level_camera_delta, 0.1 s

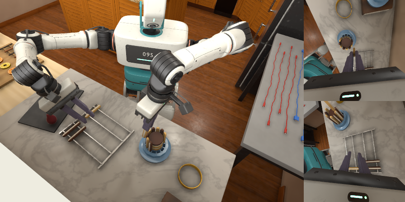R -227 598 398, 44 90 3, -74 39 -55, 27. L 12 519 317, -14 99 2, -58 -6 -82, 9. Base. Camera 1618, 4 77 63, 100 -5 0

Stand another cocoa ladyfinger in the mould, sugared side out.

R484508497484457506500 L514500483501476492498 B500500500
